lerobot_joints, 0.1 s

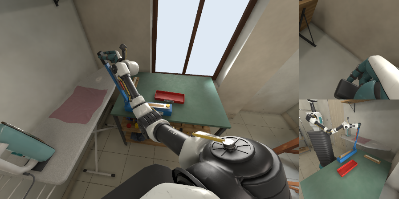R joints 46 1 74 25 -33 69, 766 -163 488, 64 77 0, 77 -64 -1, 22, tips 15 21 124, 14 72 126, 6 45 62, -10 43 55, -22 42 51. Torso joints 449. Base. Head -33 46. Camera 62 -47 792, 58 -37 -73, -54 -84 0
{"j1.pos": 46.0, "j2.pos": 0.6, "j3.pos": 74.5, "j4.pos": 25.2, "j5.pos": -33.3, "j6.pos": 68.8, "grip.pos": 23, "thumb_x.pos": 15.4, "thumb_y.pos": 21.0, "thumb_z.pos": 124.4, "index_x.pos": 14.0, "index_y.pos": 71.6, "index_z.pos": 126.0, "middle_x.pos": 6.3, "middle_y.pos": 45.3, "middle_z.pos": 62.4, "ring_x.pos": -10.0, "ring_y.pos": 43.3, "ring_z.pos": 55.5, "little_x.pos": -21.9, "little_y.pos": 41.9, "little_z.pos": 50.8, "t1.pos": 448.6, "forward.pos": 0.0, "left.pos": 0.0, "turn_left.pos": 0.0, "pan.pos": -32.6, "tilt.pos": 46.3}

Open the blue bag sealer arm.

{"j1.pos": 45.8, "j2.pos": 0.8, "j3.pos": 74.6, "j4.pos": 25.4, "j5.pos": -33.3, "j6.pos": 68.5, "grip.pos": 35, "thumb_x.pos": 15.4, "thumb_y.pos": 10.0, "thumb_z.pos": 124.4, "index_x.pos": 14.0, "index_y.pos": 81.6, "index_z.pos": 126.0, "middle_x.pos": 6.3, "middle_y.pos": 44.3, "middle_z.pos": 65.4, "ring_x.pos": -10.0, "ring_y.pos": 42.3, "ring_z.pos": 57.5, "little_x.pos": -21.4, "little_y.pos": 41.4, "little_z.pos": 51.2, "t1.pos": 448.6, "forward.pos": -0.1, "left.pos": -0.1, "turn_left.pos": 0.0, "pan.pos": -32.6, "tilt.pos": 46.3}
